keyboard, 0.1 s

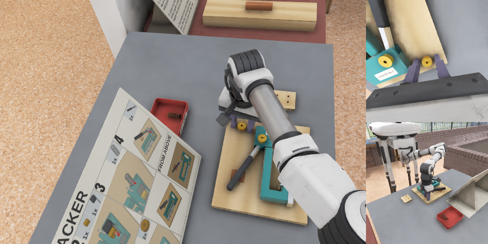R 68 713 453, -1 100 0, -90 -1 43, 35. Base. Camera 741, -11 83 55, 99 13 0

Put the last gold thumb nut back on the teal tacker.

> x35
